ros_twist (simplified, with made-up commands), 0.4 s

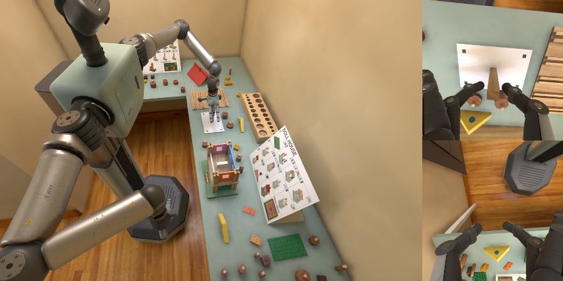R 299 -371 191, -1 0 -100, -26 97 0, 37, tips 0 -29 145, 23 102 129, 0 26 147, -23 101 131. L 421 409 106, 0 0 -100, -26 97 0, 31, tips 0 26 145, 23 -101 130, 0 -23 146, -23 -100 131. Base. Camera 489 -596 1035, -4 63 -78, 100 9 2

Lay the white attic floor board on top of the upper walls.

right_twist: {linear: {x: 0.000, y: 0.000, z: 0.000}, angular: {x: 0.00, y: 0.00, z: 0.00}}
right_gripper: {position: 0.037}
right_thumb: {thumb_x: 0.000, thumb_y: 0.000, thumb_z: 0.000}
right_index: {index_x: 0.000, index_y: 0.000, index_z: 0.000}
right_middle: {middle_x: 0.000, middle_y: 0.000, middle_z: 0.000}
right_ring: {ring_x: 0.000, ring_y: 0.000, ring_z: 0.000}
left_twist: {linear: {x: -0.001, y: 0.000, z: -0.015}, angular: {x: 0.00, y: 0.00, z: 0.00}}
left_gripper: {position: 0.029}
left_thumb: {thumb_x: 0.000, thumb_y: 0.006, thumb_z: 0.003}
left_index: {index_x: 0.000, index_y: -0.004, index_z: -0.004}
left_middle: {middle_x: 0.000, middle_y: -0.016, middle_z: 0.006}
left_ring: {ring_x: 0.000, ring_y: 0.000, ring_z: 0.000}
cmd_vel: {linear: {x: 0.000, y: 0.000}, angular: {z: 0.000}}
